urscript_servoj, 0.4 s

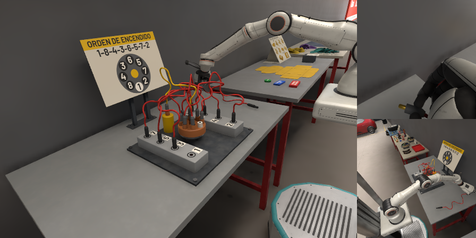R joints -6 66 55 -68 44 103, 934 -16 877, 34 9 -94, 45 -89 8, 1, tips 24 49 154, 26 79 156, 9 64 89, -14 60 79, -31 60 72. Torso joints 587. Base. Camera 69 1126 1328, 61 -67 -43, -76 -65 -7
servoj([-0.0966, 1.1539, 0.9613, -1.1818, 0.7707, 1.7939])
rq_move(253)
set_thumb([0.024, 0.049, 0.154])
set_index([0.026, 0.079, 0.156])
set_middle([0.009, 0.064, 0.089])
set_ring([-0.014, 0.060, 0.079])
set_little([-0.031, 0.060, 0.072])
set_torso([0.587])
set_base([0.000, 0.000, 0.0000])

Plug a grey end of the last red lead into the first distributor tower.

servoj([-0.1333, 0.9567, 1.2236, -1.2673, 0.5796, 1.6399])
rq_move(255)
set_thumb([0.030, 0.077, 0.138])
set_index([0.031, 0.055, 0.140])
set_middle([0.009, 0.064, 0.088])
set_ring([-0.015, 0.062, 0.079])
set_little([-0.031, 0.060, 0.073])
